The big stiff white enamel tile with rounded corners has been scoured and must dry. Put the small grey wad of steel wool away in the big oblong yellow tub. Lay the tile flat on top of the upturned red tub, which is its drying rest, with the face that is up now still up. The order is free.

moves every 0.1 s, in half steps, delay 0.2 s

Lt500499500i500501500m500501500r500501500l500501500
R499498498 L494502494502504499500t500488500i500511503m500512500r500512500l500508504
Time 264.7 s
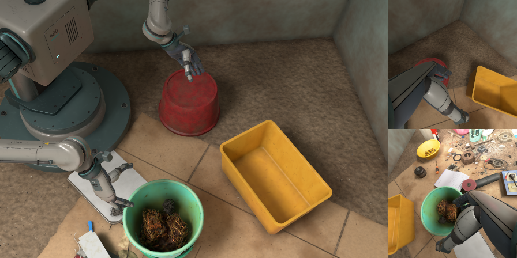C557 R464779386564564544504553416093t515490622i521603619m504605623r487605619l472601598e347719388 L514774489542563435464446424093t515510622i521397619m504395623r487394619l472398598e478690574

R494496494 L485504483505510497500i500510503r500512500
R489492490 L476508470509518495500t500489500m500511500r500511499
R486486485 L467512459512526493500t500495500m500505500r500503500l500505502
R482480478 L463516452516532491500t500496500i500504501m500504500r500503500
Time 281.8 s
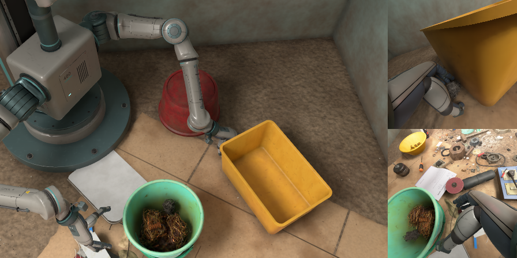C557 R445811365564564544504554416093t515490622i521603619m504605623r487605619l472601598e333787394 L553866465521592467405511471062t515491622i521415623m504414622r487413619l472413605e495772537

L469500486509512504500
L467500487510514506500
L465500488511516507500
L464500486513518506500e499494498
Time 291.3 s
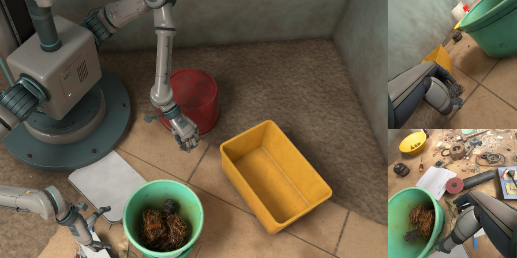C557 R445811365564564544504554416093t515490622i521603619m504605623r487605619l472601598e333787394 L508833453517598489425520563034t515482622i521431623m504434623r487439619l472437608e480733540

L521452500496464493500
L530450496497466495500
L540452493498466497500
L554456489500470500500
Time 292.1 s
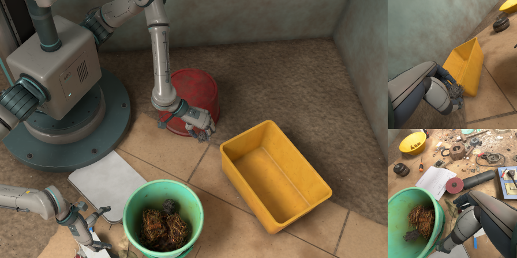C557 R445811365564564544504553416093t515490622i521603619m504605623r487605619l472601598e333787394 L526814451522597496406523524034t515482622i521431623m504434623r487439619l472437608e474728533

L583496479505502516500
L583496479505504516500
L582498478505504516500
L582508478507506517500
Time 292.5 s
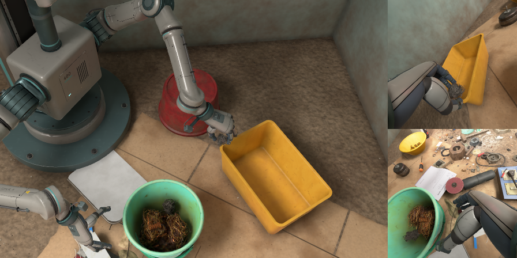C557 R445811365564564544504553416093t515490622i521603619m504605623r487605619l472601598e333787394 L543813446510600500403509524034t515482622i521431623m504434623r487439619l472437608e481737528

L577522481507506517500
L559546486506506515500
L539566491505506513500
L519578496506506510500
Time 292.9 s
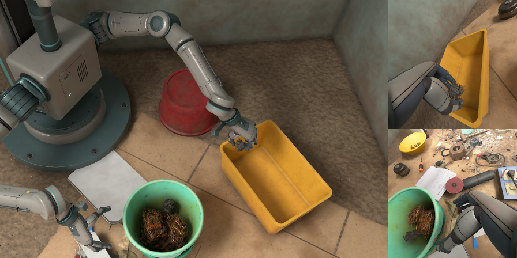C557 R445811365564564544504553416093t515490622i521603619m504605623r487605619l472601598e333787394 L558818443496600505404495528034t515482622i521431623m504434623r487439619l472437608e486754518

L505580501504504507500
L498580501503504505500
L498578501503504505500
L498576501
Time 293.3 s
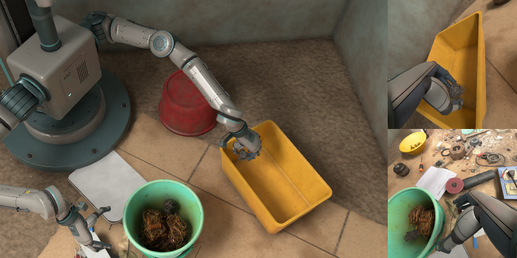C557 R445811365564564544504553416093t515490622i521603619m504605623r487605619l472601598e333787394 L560835443489599509406487531034t515482622i521431623m504434623r487439619l472437608e487767512

L498572501
L500566500
L502562499500500500500
L499552498
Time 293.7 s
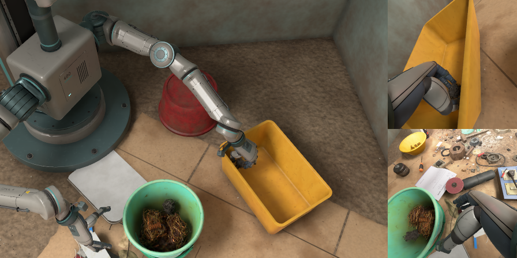C557 R445811365564564544504554416093t515490622i521603619m504605623r487605619l472601598e333787394 L560851443488599510407485532034t515482622i521431623m504434623r487439619l472437608e486778510

L499540498
L500530500
L500526500t500498500i500501500
Lt500499500m500501500
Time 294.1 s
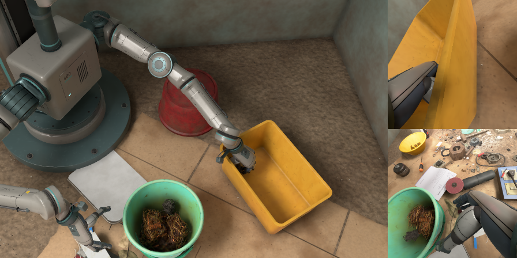C557 R445811365564564544504554416093t515490622i521603619m504605623r487605619l472601598e333787394 L560861443487599510407485532034t515482622i521431623m504434623r487439619l472437608e484786506

L500504500t500501500i500499500m500499500r500499500l500499500
Lt500503500i500497500m500496500r500496500l500496500
Lt500505500i500495500m500494500r500494500l500494500
Lt500506500i500491500m500486500r500485500l500487499
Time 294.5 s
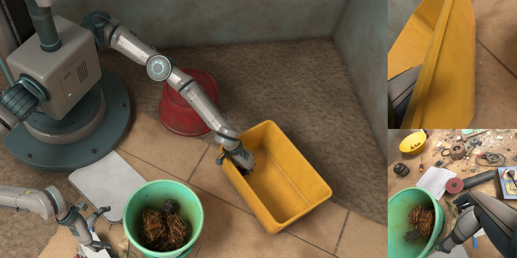C557 R445811365564564544504554416093t515490622i521603619m504605623r487605619l472601598e333787394 L560863443487599510407485532037t515484622i521430623m504433624r487438619l472435608e483787506

Lt500501500m500489499l500485499
Lt500498500i500495500r500488500
hold
hold
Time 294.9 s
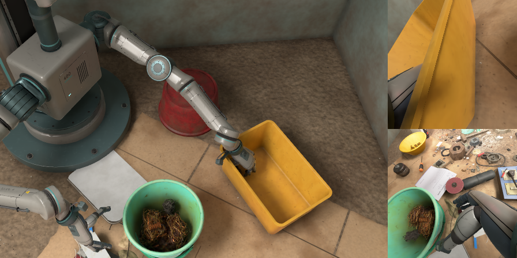C557 R445811365564564544504554416093t515490622i521603619m504605623r487605619l472601598e333787394 L560863443488599510407485532051t515486622i521421623m503420623r487423619l472419607e483787506

hold
hold
R500496500 L500496500
R500488500e500488500 L500490500e498492497
R500480500e500478500 L500482500e495484496
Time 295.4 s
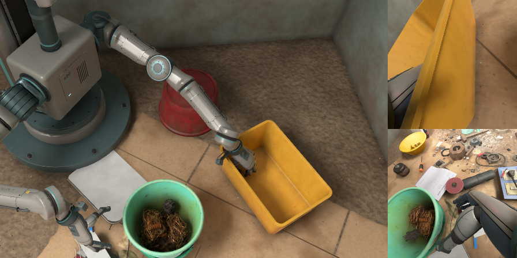C557 R445811365564564544504554416093t515490622i521603619m504605623r487605619l472601598e333787394 L560862443487599510407485532050t515485622i521420623m503420623r487419620l472418606e483787506

R500474500e500472500 L499474498e498474497
R500468500e500466500 L500466500e499466498
R500460500e500460500 L500458500e500460500
R500452500e500454500 L500452500e501452502
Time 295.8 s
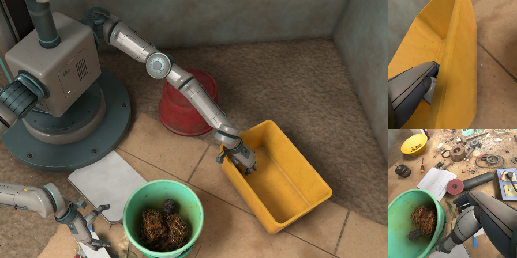C557 R445805365564564544504554416093t515490622i521603619m504605623r487605619l472601598e333781394 L560857443487599510407485532050t515485622i521420623m503420623r487419620l472418606e483782505

R500450500e500452500 L500448500e505446504
R500448500e502454499 L501448502e505446504
R500450500e502454499 L500450500e504450502
R500458500e500458500 L500460500e500460500
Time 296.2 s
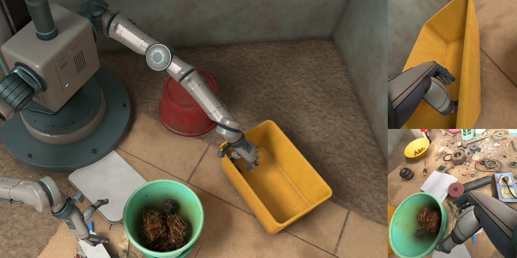C557 R445794365564564544504554416093t515490622i521603619m504605623r487605619l472601598e333771394 L560845443488599510407485532050t515485622i521420623m503420623r487419620l472418606e484770506

R500462500e500462500 L500462500e500462500
R500462500e500462500 L500464500e500462500
R500466500e500466500 L500466500e500466500
R500468500e500468500 L498468501e500468500
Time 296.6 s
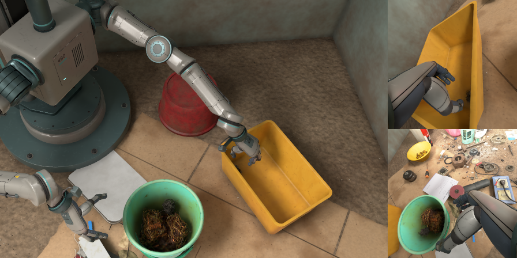C557 R445785365564564544504553416093t515490622i521603619m504605623r487605619l472601598e333762394 L560836443488599510407485532050t515485622i521420623m503420623r487419620l472418606e484761506

R500460500e500462500 L500460500e500462500
R500458500e500460500 L500458500e500460500
R500460500e500458500 L500458500e500458500
R500458500e500456500 L500460500e499458498
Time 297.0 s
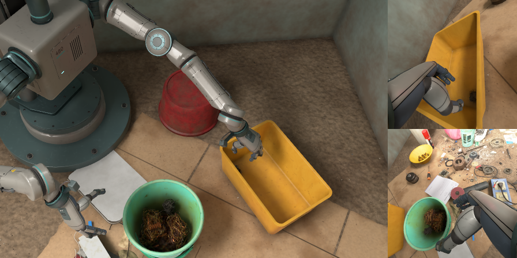C557 R445777365564564544504554416093t515490622i521603619m504605623r487605619l472601598e333754394 L560828443488599510407485532050t515485622i521420623m503420623r487419620l472418606e484753506

R500462500e500460500 L500460500e499460498
R500460500e500460500 L500460500e500460500
R500458500e500458500 L501458502e500458500
R500458500e500456500 L500458500e500458500
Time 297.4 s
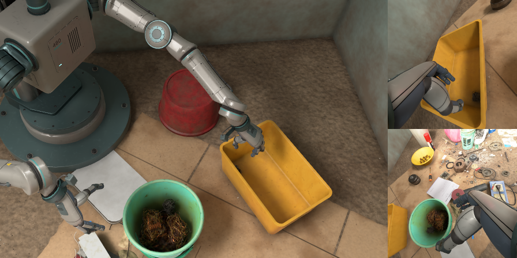C557 R445768365564564544504554416093t515490622i521603619m504605623r487605619l472601598e333745394 L560819443487599510407485532050t515485622i521420623m503420623r487419620l472418606e484744506

R500456500e500458500 L499458498e500458500
R500460500e500460500 L500458500e500460500
R500460500e500458500 L500460500e500460500
R500462500e500460500 L500462500e500462500
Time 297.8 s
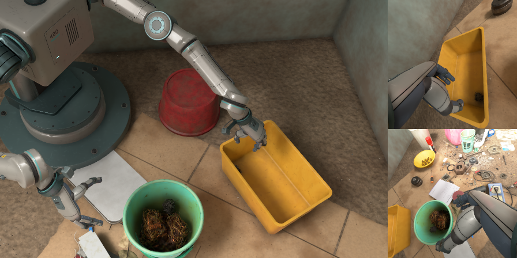C557 R445759365564564544504554416093t515490622i521603619m504605623r487605619l472601598e333735394 L560810443488599510407485532050t515485622i521420623m503420623r487419620l472418606e484735506

R501462502e500462500 L500462500e500462500
R500460500e500462500 L501462502e500460500
R500460500e500462500 L500462500e500460500
R500464500e500464500 L499462498e500464500
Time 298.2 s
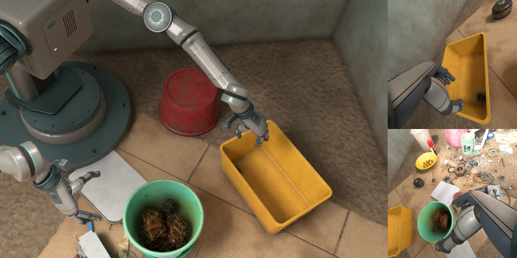C557 R445750365564564544504554416093t515490622i521603619m504605623r487605619l472601598e333727394 L560801443488599510407485532050t515485622i521420623m503420623r487419620l472418606e484726506

R500464500e500464500 L500462500e500462500
R500462500e500460500 L501462502e500462500
R500462500e500460500 L500462500e500462500
R500462500e500462500 L500462500e500462500
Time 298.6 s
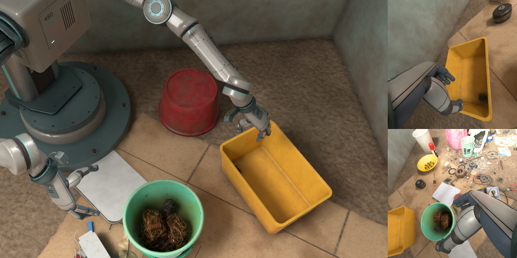C557 R445742365564564544504554416093t515490622i521603619m504605623r487605619l472601598e333718394 L560793443488599510407485532050t515485622i521420623m503420623r487419620l472418606e484718506

R500464500e500464500 L500464500e500464500
R500468500e500466500 L500468500e499468498
R500476500e498468501 L500476500e495476496
R500482500e498474501 L500482500e494484494
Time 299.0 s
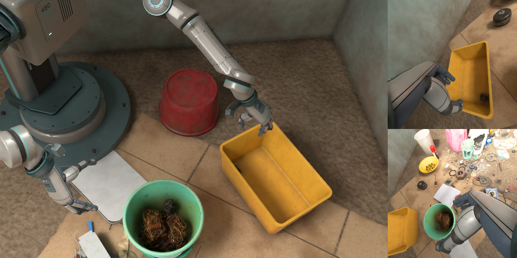C557 R445734365564564544504553416093t515490622i521603619m504605623r487605619l472601598e333710394 L560785443487599510407485532050t515485622i521420623m503420623r487419620l472418606e484710506

R500490500 L497490499
hold
hold
hold
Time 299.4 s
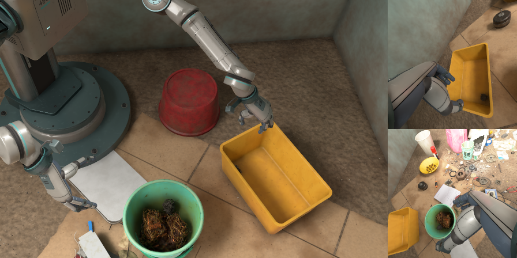C557 R445732365563564544504554416093t515490622i521603619m504605623r487605619l472601598e333707394 L560783443488599510407485532050t515485622i521420623m503420623r487419620l472418606e483707506

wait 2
Lt504498500i500496500
Lt527485499i501481497m500488501r500495500l500499500
Lt548462488i503463489m500463497r499478498l497492498
Lt547443472i504452476m501445485r497461490l493479491
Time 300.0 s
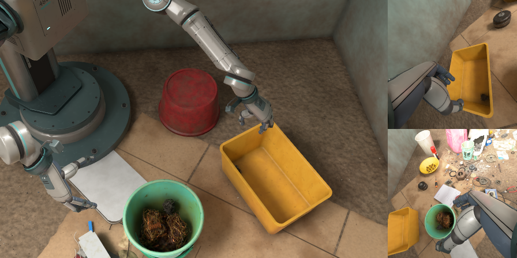C557 R445732365564564544504554416093t515490622i521603619m504605623r487605619l472601598e333707394 L560783443488599510407485532051t525481623i522413623m503417623r487418620l472418606e483707506

Lt521434458i504461474m501449476r496452478l490470482
Lt493446463m501469479r496464477l492474480
Lt483467477
Lt493489491i500500499r499493494
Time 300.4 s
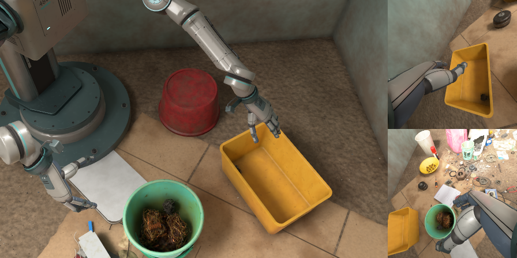C557 R445732365564564544504554416093t515490622i521603619m504605623r487605619l472601598e333707394 L560783443488599510407485532035t570409582i526363596m504356603r483367601l463387590e483707506

Lt496498499i499513510m500506506r500501501l499499499
Lt502503502i498531516m500525516r502515512l500505504
Lt500504505i498539513m500541517r503535517l503520512
Lt504505505i498534505m500544509r503541513l505531512
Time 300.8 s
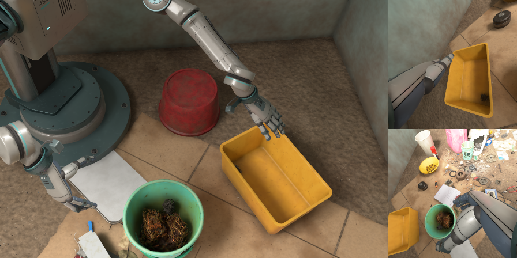C557 R445731365564564544504554416093t515490622i521603619m504605623r487605619l472601598e333707394 L560783443488599510407485532015t561399574i525376605m504362608r483366600l461383586e483707506

Lt503503503m500529501r502533504l505533506
Lt502501501i500509499
Lt501502501m500505499r500509498
Lt502502501r500504499l500503499
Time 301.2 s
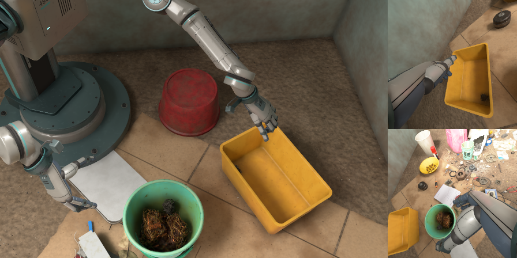C557 R445731365564564544504554416093t515490622i521603619m504605623r487605619l472601598e333707394 L560783443488599510407485532000t564403579i523410610m505405616r486409612l467420597e483707506

Rt505503501i500503499 Lt501502501
Rt531520502i501512494m500508498r500503499
Rt555550491i503525485m500517495r499511495l498504497
Rt552576471i505530477m500534483r497526484l495507495
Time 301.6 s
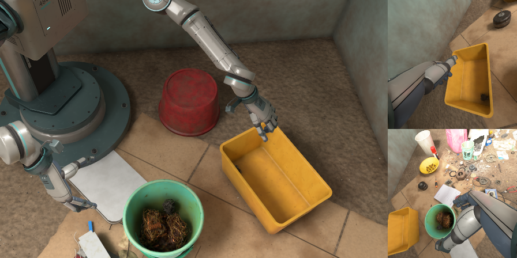C557 R445731365564564544504554416093t526496624i522608617m504607622r487606619l472601598e333707394 L560783443488599510407485532000t565404580i524411610m505407616r486413611l467423596e483707506

Rt518585455i504520483m500532481r496527480l491513489
Rt485567461i502509491m501520486r496522480l491513487
Ri501503496m501510491r498512487
Rt489511493i500499500m500504496
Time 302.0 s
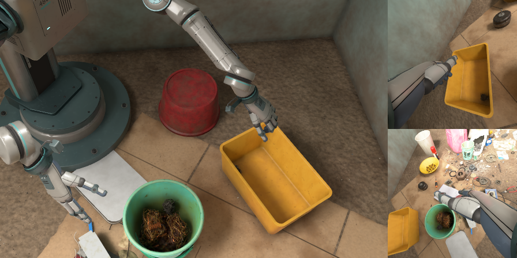C557 R445731365564564544504554416035t572590582i526637596m504643604r483636599l463615588e333707394 L560783443488599510407485532000t565405580i524411610m505407616r486413611l467423596e483707506

Rt496502500i499488509m500495504r500499501l500501499
Rt502497502i498469515m500475515r501485512l501494506
Rt503496504i498461512m500458516r503464519l503479513
Rt503496504i498466505m500460509r503455513l505469513
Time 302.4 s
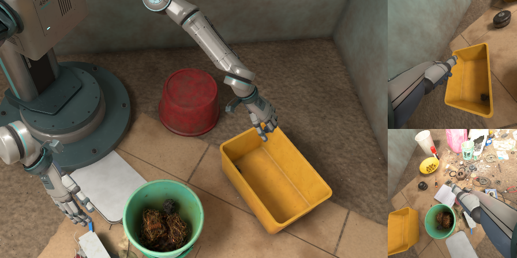C557 R445731365564564544504554416014t560601576i525623605m504637608r483637598l461617585e333707394 L560783443488599510407485532000t565405580i524411610m505407616r486413611l467423596e483707506

Rt504496502m500471501r502466506l505467506
Rt503497501i500492499m500486498
Rt502498500i500497499r500492499
Rl500497499
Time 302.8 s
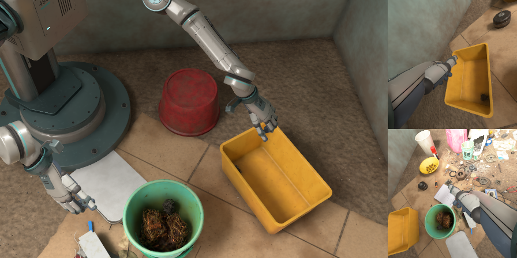C557 R445731365564564544504554416000t564596579i523590610m505595617r486592612l467580597e333707394 L560783443488599510407485532000t565405580i524411610m505407616r486413611l467423596e483707506

R498506504499502503500 L496504500501498502500
R496518509499502510500 L485510502499496503500
R494536517498504517500 L469522502497490506500
R491552528499508526500 L454530504497484511500
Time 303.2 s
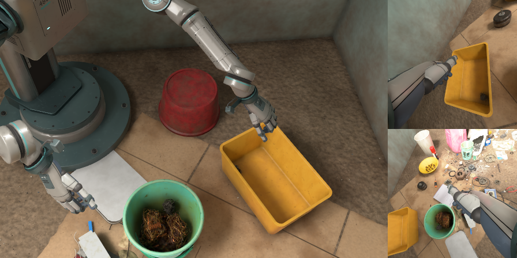C557 R445733366562566543502553415000t565595579i524588610m505593616r486587611l467577596e333707394 L558784443486599510406484531000t565405580i524411610m505407616r486413611l467423596e484706507

R487564533498510532500 L436542505496480514500
R486570536499512533500 L425548507496474516500
R484576540500512535500 L415554505495472519500
R484582540500512535500 L415554505495472519500
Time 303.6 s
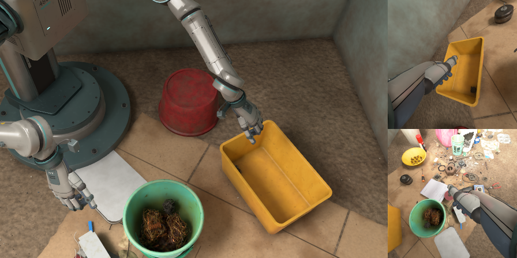C557 R442747373549578538484551415000t565595579i524588610m505593616r486587611l467577596e337701392 L545792444476597504405476517000t565405580i524411610m505407616r486413611l467423596e487702511

R482588541501512534500 L415556505495472519500
R480590542504512530500 L416556507495472519500
R479594543504512527500 L414556508495472519500
R480598542505512525500 L413554506495472519500
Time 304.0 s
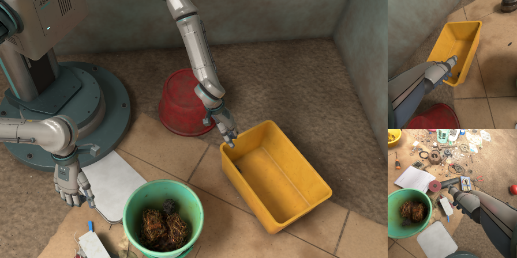C557 R438766381532588536465546419000t565595579i523588610m505593616r486587611l467577596e347690387 L526804444463593493407463498000t565405580i524411610m505407616r486413611l467423596e488702513

R479600540507512519500 L412556505495472519500
R478596538510512513500 L415554505495472519500
R477596539511512510500 L415554505495472519500
R477598539512512505500 L415556505495474519500
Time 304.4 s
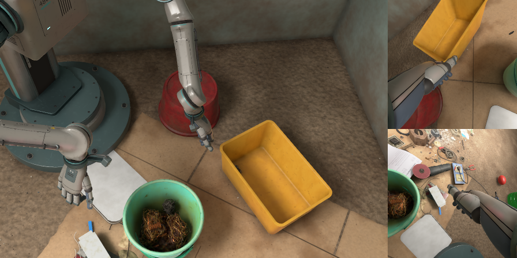C557 R433788390522590538450544425000t565595579i523588610m505593616r486587611l467577596e362688385 L506816445453586481416450481000t565405580i524411610m505407616r486413611l467423596e488706514

R476600537512512500500 L413556506495472519500
R475600536514514496500 L413554506495472519500e493532500
R475600533516514491500 L415554505494472517500
R474600531517514485500 L413554506494472517500
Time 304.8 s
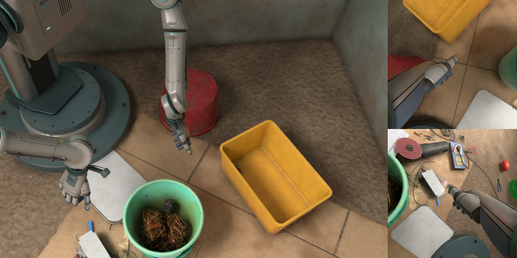C557 R428810399524586544443550435000t565595579i523588610m505593616r486587611l467577596e369697384 L487828446447578467429438467000t565405580i524411610m505407616r486413611l467423596e487713515

R471600531518514483500 L412556507495472519500
R471600531517514478500 L413556506495474519500
R473596530517514474500 L420552505494474517500
R476584526517512474500 L429544505495476515500
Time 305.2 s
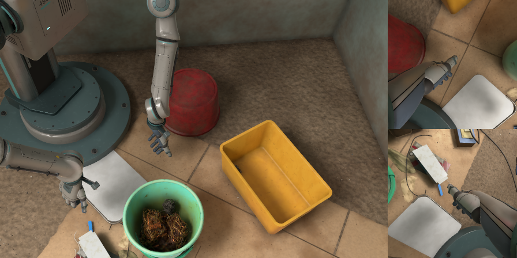C557 R423832406539576552444564448000t565595579i523588610m505593616r486587611l467577596e370709384 L468840447445569453447427456000t565405580i524411610m505407616r486413611l467423596e484723515

R481568518513510479500 L443536505497482511500
R485550511509508483500 L461526504498488508500
R493528504504504491500 L478514501499494505500
R497510499500502496500
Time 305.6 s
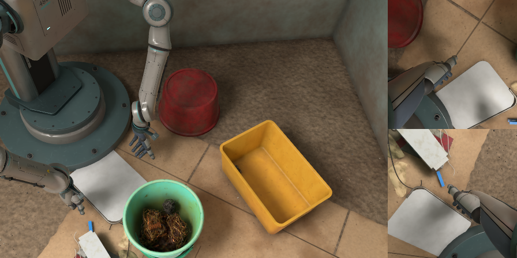C557 R419847411555563555452578459000t565595579i523588610m505593616r486587611l467577596e369720387 L456848447447562443460422452000t565405580i524411610m505407616r486413611l467423596e481731516

hold
R499500498500500500500
R502500499
hold
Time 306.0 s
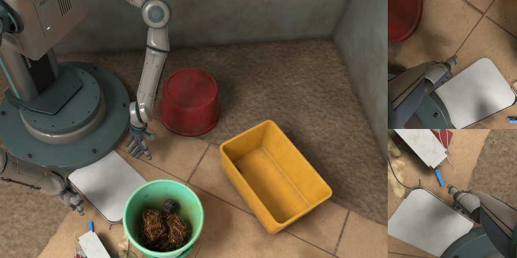C557 R418848411556562555453579460000t565595579i523588610m505593616r486587611l467577596e369721387 L454849447447562442461421452000t565405580i524411610m505407616r486413611l467423596e480732516

hold
R510522501 L503522494
R517546502 L505544488
R516552504 L498552489
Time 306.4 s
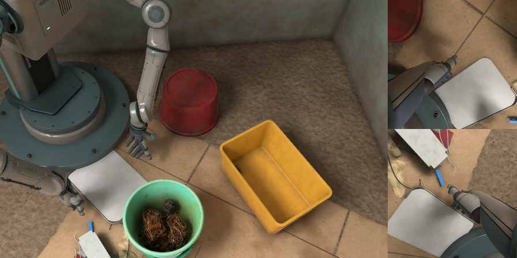C557 R419850410556562555453579460000t565595579i523588610m505593616r486587611l467577596e371722388 L455850447447562442461421452000t565405580i524411610m505407616r486413611l467423596e479733515

R514546504 L498546492
R509536504 L497536495
R504526502 L497526495
R503514501
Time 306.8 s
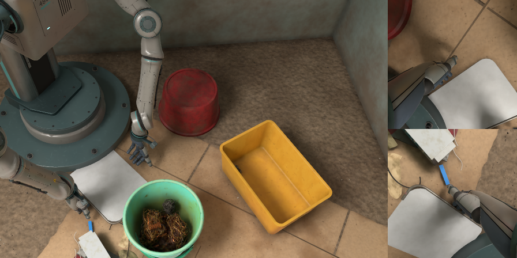C557 R422860412556562555453579460000t565595579i523588610m505593616r486587611l467577596e376731392 L454860445446562442461421452000t565405580i524411610m505407616r486413611l467423596e471742514

hold
R501502502 L500502500
Rm501505501
Rm501506501
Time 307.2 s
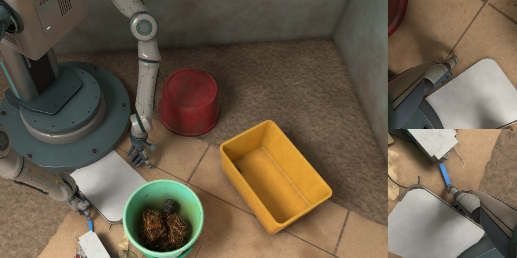C557 R422862411556562555452578460000t565595579i523588610m504589615r486587611l467577596e376733393 L454862445447562442461421452000t565405580i524411610m504408616r486413611l467423596e469744514

R502500503m501507502 L499500498
R507500508m501508502 L494502494
R514498513m500508501 L488502488
R521498520m500509501 L484504484m501498500
R523498524 L482504481
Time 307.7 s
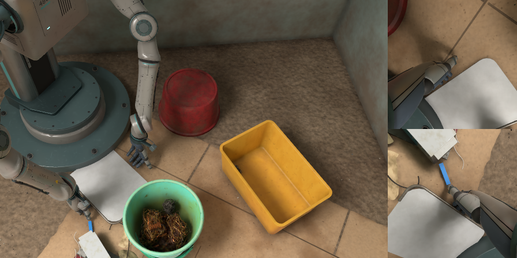C557 R423861412556562555452578460000t565595579i523588610m505590616r486587611l467577596e378732393 L453862444447562442461421452000t565405580i524411610m504409616r486413611l467423596e468744513

R521500525 L479502480
R523502524503502494500 L483502480497498502500
R525502515502512492500m501503503 L491504477495490503500m501500503
R529502511502520487500m501502504 L503504473493482504500m502501504
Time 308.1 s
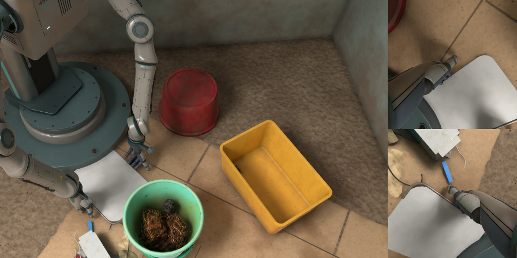C557 R425861413555564554451576459000t565595579i523588610m504596614r486587611l467577596e381731393 L452862442448564444460423450000t565405580i524411610m504406613r486413611l467423596e466744510

R536502507502526480500m503500504 L510502469491478505500m503502505
R541502504500530477500m503499505 L513502467489474504500
R543500503499530475500m503498505 L510502466489476504500m503503505
R541500504500526472500m503497506 L505502469489480504500m502504505
